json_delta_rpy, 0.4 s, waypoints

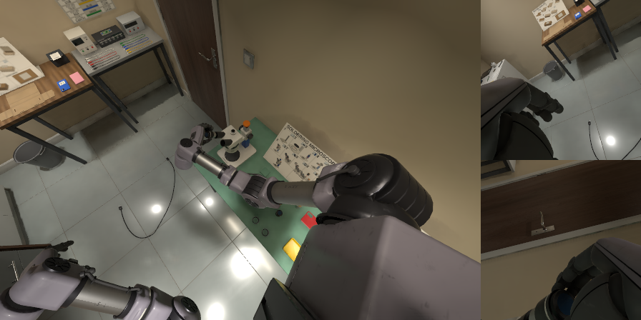R 578 -354 342, -20 -68 -70, 73 -58 36, 29, tips 15 26 124, 23 70 125, 5 70 125, -12 64 122, -32 64 109. L 565 262 487, 0 0 -100, -100 0 0, 96, tips 15 12 123, 26 -105 124, 5 -106 125, -16 -106 122, -40 -102 103. Base. Head -57 66. Camera 192 -51 1057, 22 -35 -91, -84 -54 0

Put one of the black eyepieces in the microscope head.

{"right": {"position": {"x": -4.0, "y": -4.9, "z": -6.0}, "rotation": {"roll": -1.6, "pitch": 0.7, "yaw": -0.5}, "grip": 0.16, "thumb": {"thumb_x": 1.9, "thumb_y": 15.5, "thumb_z": -4.0}, "index": {"index_x": -0.9, "index_y": -10.3, "index_z": -2.7}, "middle": {"middle_x": 0.0, "middle_y": -5.0, "middle_z": -1.1}, "ring": {"ring_x": -0.3, "ring_y": -0.1, "ring_z": 0.0}, "little": {"little_x": 0.4, "little_y": 0.0, "little_z": 0.0}}, "left": {"position": {"x": 0.0, "y": 0.2, "z": -0.9}}, "base": {"forward": 0.3, "left": 0.3, "turn_left": 0.0}, "head": {"pan": 0.3, "tilt": 0.0}}
